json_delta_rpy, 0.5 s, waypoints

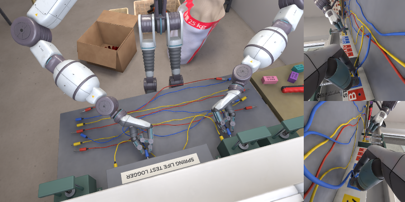R 683 -135 55, 85 15 -50, -16 99 1, 0, tips 20 44 153, 24 72 155, 9 56 79. L 618 236 57, 86 13 -50, -18 98 -6, 0, tips 21 -43 153, 24 -72 155, 9 -56 78. Camera 966 -82 828, -57 -1 -82, 6 100 -6

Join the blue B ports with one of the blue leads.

{"right": {"position": {"x": 4.1, "y": 1.8, "z": -2.0}, "rotation": {"roll": 0.0, "pitch": 0.2, "yaw": 0.1}, "thumb": {"thumb_x": 2.1, "thumb_y": 8.0, "thumb_z": -2.0}, "index": {"index_x": 1.7, "index_y": -7.7, "index_z": -1.6}, "middle": {"middle_x": 0.0, "middle_y": 0.1, "middle_z": 0.0}}, "left": {"position": {"x": 4.0, "y": -0.2, "z": -4.0}, "rotation": {"roll": -0.3, "pitch": 0.3, "yaw": -0.5}, "thumb": {"thumb_x": 1.0, "thumb_y": -7.0, "thumb_z": -2.0}, "index": {"index_x": 1.0, "index_y": 5.9, "index_z": -2.0}, "middle": {"middle_x": 0.0, "middle_y": 0.8, "middle_z": 0.7}}}
